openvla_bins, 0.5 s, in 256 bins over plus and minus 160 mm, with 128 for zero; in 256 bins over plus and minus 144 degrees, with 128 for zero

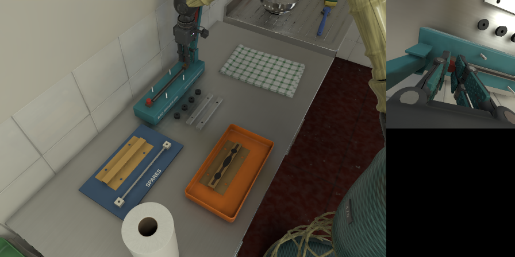R -28 -288 1149, -2 61 79, -52 67 -53, 13. Base. Camera 832, -1 -62 -78

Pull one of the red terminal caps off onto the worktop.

181 158 110 127 129 127 0 128 128 128
